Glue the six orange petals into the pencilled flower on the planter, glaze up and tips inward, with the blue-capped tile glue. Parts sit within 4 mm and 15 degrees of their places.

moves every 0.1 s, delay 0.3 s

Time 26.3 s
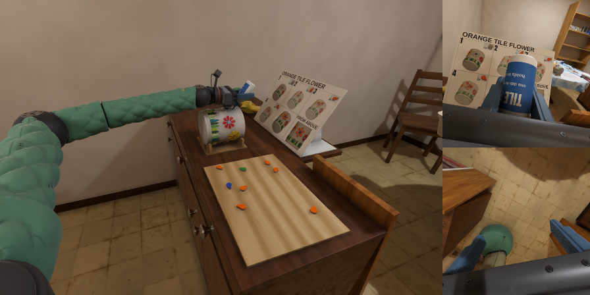C531 R677541298500600500587500451110e680511173 L531565467596503527527500404039e378563374 E530530

hold
L498490499503501501500
L496483499508501504500
L490482499517502510500
L485486499527502515500e498478498
L482490500533504518500
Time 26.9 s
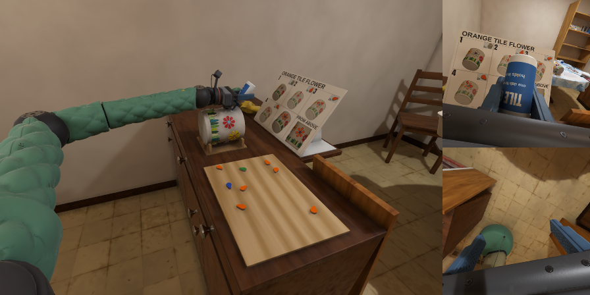C531 R677541298500600500587500451110e680511173 L531563467596504526526503404039e378561373 E530530

L482491501534505519500
L481492501535507520500
L481493500534508520500
L481492500534510520500e498490498
L481491500533511519500e501490500
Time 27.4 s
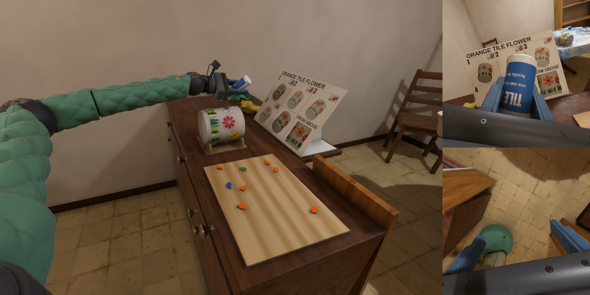C531 R677541298500600500587500451110e680511174 L523558468595518526512556418039e374552371 E530530

L482492500532512518500
L483493501530512517500
L488493500523509513500
L491495499515507509500
L495497499507504504500
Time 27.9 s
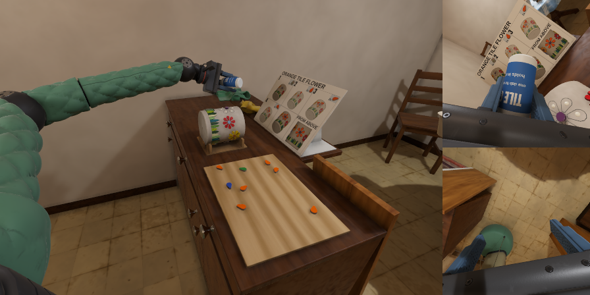C531 R677541298500600500587500451110e680511174 L513555468590535524474590466039e371548369 E530530

L498497499
hold
hold
hold
hold
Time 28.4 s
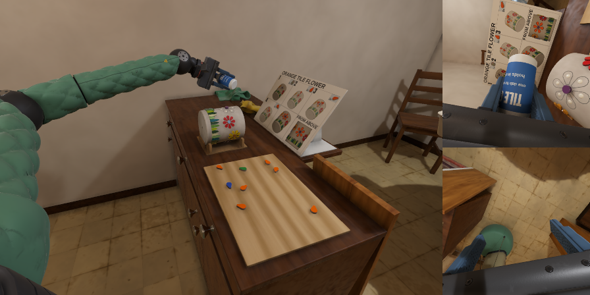C531 R677541298500600500587500451110e680511174 L510554469588541524462591485039e371548368 E530530

L500498498
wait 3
L503503491504501502500
L507509482509503504500
L512518470516507507500
L516525460520510509500e495504497
L519530453523512510500e497502498
L520532449525513511500
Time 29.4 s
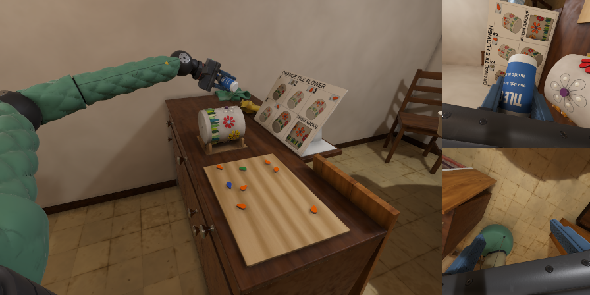C531 R677541298500600500587500451110e680511174 L512557464587542525458591495039e369548367 E530530

L520534448525514512500
L520532448525514512500
L521533447526515512500
L520533447525515511500e507500505
L521534447525516511500
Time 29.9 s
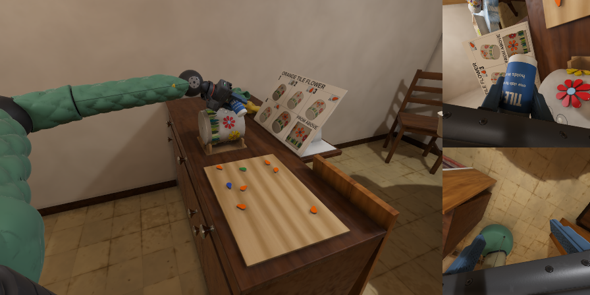C531 R677541298500600500587500451110e680511174 L522574440584548525446573541039e365550364 E530530

L520533449524516512500
L520534448524516512500
L520533448523516512500
L517528456520514510500
L514525463517512508500e519503513
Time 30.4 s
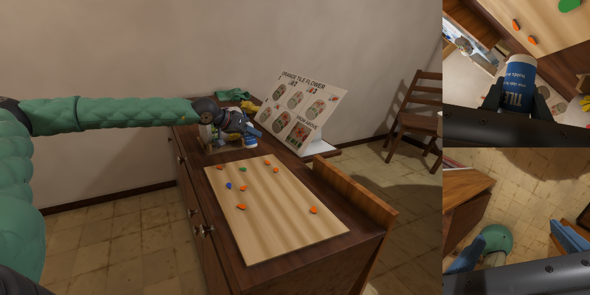C531 R677541298500600500587500451110e680511174 L533592414580554526452533581039e368552367 E530530

L509521476511508505500
L504515487506504503500
L500514494
L499512498
L499507499
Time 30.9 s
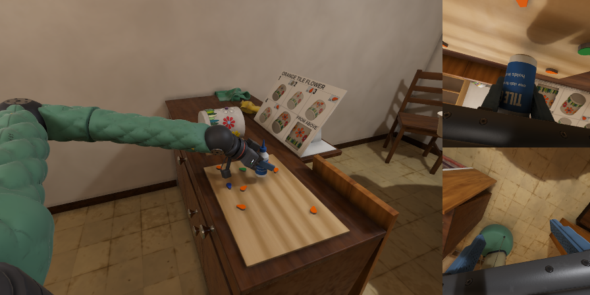C531 R677542298500600500587500451110e680511174 L541606396577558526467501594039e374554372 E530530

L499502499
hold
hold
hold
hold
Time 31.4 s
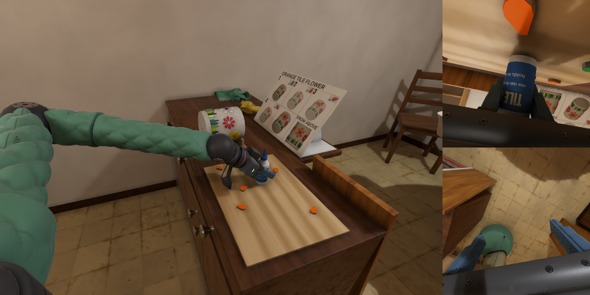C531 R677542298500600500587500451110e680511174 L541611395577558526467500595039e375556372 E530530

L499499500
L498499501
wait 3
L500499499500501500527
hold
L499499500500500500500
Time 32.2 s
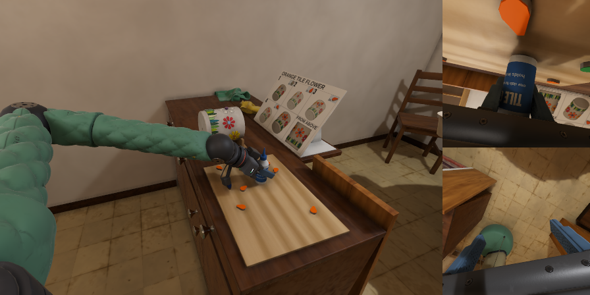C531 R677542298500600500587500451110e680511174 L541611395577558526467500595039e374556372 E530530

hold
hold
hold
L495496497
L488490495
L478484492498499502500
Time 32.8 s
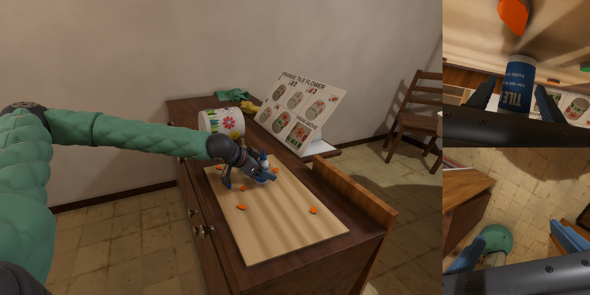C531 R677542298500600500587500451110e680511174 L541611395577558526468500595066e374556372 E530530

L467480488495498506500
L465486485490495514500
L471498485484491523500e509479505
L479509485480488530465e528473519
L483514486479486533500
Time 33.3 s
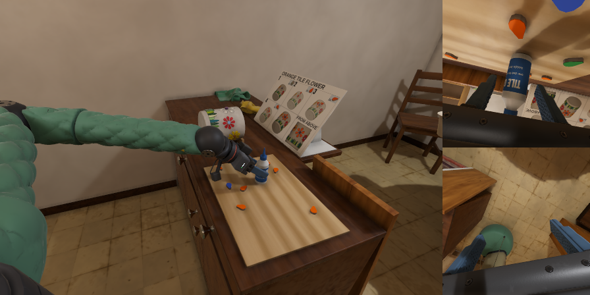C531 R677541298500600500587500451110e681511174 L529604391570567524464504593066e366552365 E530530

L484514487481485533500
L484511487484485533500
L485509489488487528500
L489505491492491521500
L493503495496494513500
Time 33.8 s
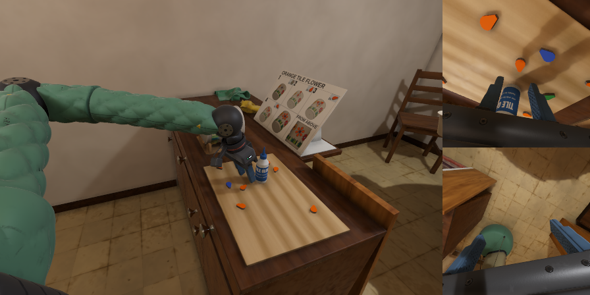C531 R677541298500600500587500451110e680511174 L519610384521598507439507579031e382539375 E530530

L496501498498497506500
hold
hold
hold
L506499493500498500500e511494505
